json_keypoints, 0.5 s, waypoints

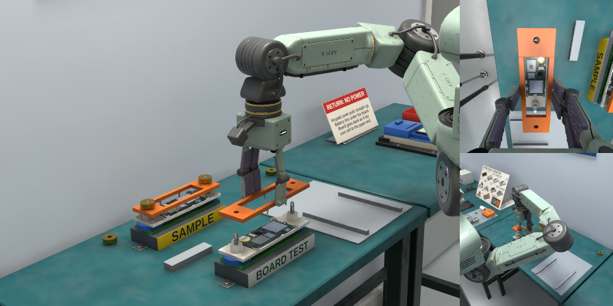R 560 132 138, 1 -1 -100, 100 6 1, 55. Base. Camera -220 976 616, 68 -66 -33, -71 -71 -4
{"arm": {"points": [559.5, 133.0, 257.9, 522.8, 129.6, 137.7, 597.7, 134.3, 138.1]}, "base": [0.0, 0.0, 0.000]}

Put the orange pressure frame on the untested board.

{"arm": {"points": [557.1, 137.0, 236.8, 524.4, 134.7, 116.7, 590.8, 138.8, 117.0]}}
